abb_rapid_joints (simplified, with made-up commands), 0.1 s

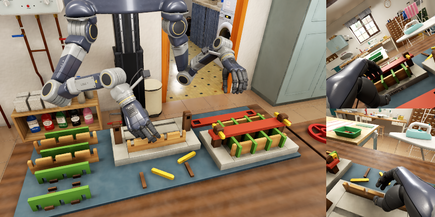R joints 31 51 -69 97 36 -67 63, 548 -9 106, 1 50 -87, 100 -4 -1, 22, tips 15 29 125, 24 65 126, 6 66 125, -10 41 65, -21 39 59. L joints 96 20 -52 123 57 -77 -17, 432 346 164, 45 -17 -88, -89 0 -45, 55, tips 15 -12 124, 21 -82 125, 4 -82 125, -12 -82 122, -28 -84 109. Torso joints 578. Base. Camera 1119 -144 596, -80 23 -55, 28 96 1
T_ROB_R: MoveAbsJ [31.1,50.6,-68.7,96.7,35.6,-67.0,63.4], v10, fine, tool0;
T_ROB_R: g_MoveTo 21.7;
T_ROB_R: Set_thumb [15.2,28.5,124.5];
T_ROB_R: Set_index [23.9,64.9,125.7];
T_ROB_R: Set_middle [6.2,65.5,125.3];
T_ROB_R: Set_ring [-10.2,41.0,64.9];
T_ROB_R: Set_little [-21.4,39.4,58.9];
T_ROB_L: MoveAbsJ [95.6,20.5,-52.3,123.2,56.8,-77.2,-17.2], v10, fine, tool0;
T_ROB_L: g_MoveTo 54.7;
T_ROB_L: Set_thumb [15.0,-12.1,124.2];
T_ROB_L: Set_index [20.9,-81.8,125.3];
T_ROB_L: Set_middle [4.1,-81.9,124.9];
T_ROB_L: Set_ring [-12.3,-82.5,121.6];
T_ROB_L: Set_little [-27.6,-84.4,109.3];
Set_torso [577.8];
Set_base [0.0,0.0,0.0];

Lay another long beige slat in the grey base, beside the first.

T_ROB_R: MoveAbsJ [36.5,52.7,-66.5,99.5,41.9,-69.8,58.5], v300, fine, tool0;
T_ROB_R: g_MoveTo 21.5;
T_ROB_R: Set_thumb [15.3,28.3,124.6];
T_ROB_R: Set_index [23.9,64.3,125.7];
T_ROB_R: Set_middle [6.2,65.8,125.3];
T_ROB_R: Set_ring [-10.2,40.0,65.9];
T_ROB_R: Set_little [-21.1,39.5,59.7];
T_ROB_L: MoveAbsJ [95.6,20.4,-52.4,123.3,56.7,-77.2,-17.2], v10, fine, tool0;
T_ROB_L: g_MoveTo 55.1;
T_ROB_L: Set_thumb [15.2,-11.8,124.2];
T_ROB_L: Set_middle [4.1,-81.9,124.8];
T_ROB_L: Set_ring [-12.4,-82.8,121.6];
T_ROB_L: Set_little [-27.2,-84.8,109.2];
